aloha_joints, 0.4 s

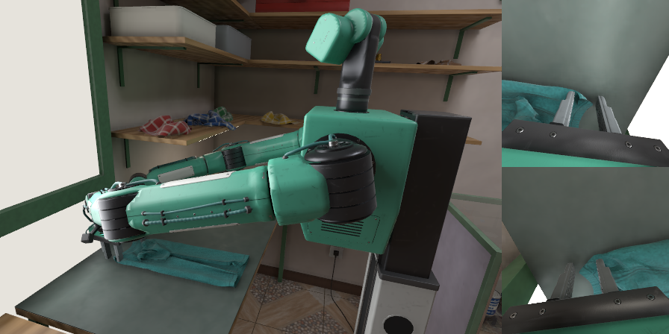R joints 71 12 -86 49 82 -73 -52, 741 -76 817, 0 13 -99, -100 1 0, 35. L joints 75 9 -98 48 92 -68 -52, 739 50 816, 0 -13 -99, 100 0 0, 35. Torso joints 682. Base. Camera 103 712 1387, 25 -93 -28, -96 -27 5
[1.313, 0.157, -1.712, 0.837, 1.605, -1.178, -0.902, 0.32, 1.232, 0.204, -1.507, 0.857, 1.427, -1.270, -0.914, 0.32, 0.682, 0.000, 0.000, 0.000]

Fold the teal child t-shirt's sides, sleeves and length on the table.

[1.301, 0.127, -1.695, 0.763, 1.635, -1.215, -0.945, 0.32, 1.228, 0.173, -1.495, 0.786, 1.454, -1.297, -0.959, 0.32, 0.681, 0.000, 0.000, 0.000]
